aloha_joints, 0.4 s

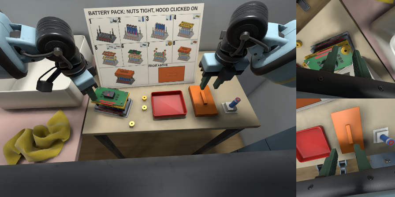R joints 89 45 -56 115 -103 110 61, 461 -226 926, 1 0 -100, 1 -100 0, 36. L joints 122 43 -101 113 -90 82 -161, 461 181 905, 1 0 -100, 78 63 1, 32. Torso joints 406. Base. Head -3 58. Camera 183 -3 1297, 53 -3 -84, -5 -100 0
[2.131, 0.745, -1.762, 1.979, -1.569, 1.427, -2.806, 0.29, 1.553, 0.782, -0.976, 2.006, -1.805, 1.918, 1.066, 0.33, 0.406, 0.000, 0.000, 0.000, -0.051, 1.006]

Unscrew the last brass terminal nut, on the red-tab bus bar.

[2.114, 0.741, -1.780, 1.975, -1.592, 1.403, -2.804, 0.09, 1.552, 0.782, -0.976, 2.006, -1.805, 1.918, 1.065, 0.33, 0.406, 0.000, 0.000, 0.000, -0.050, 1.004]
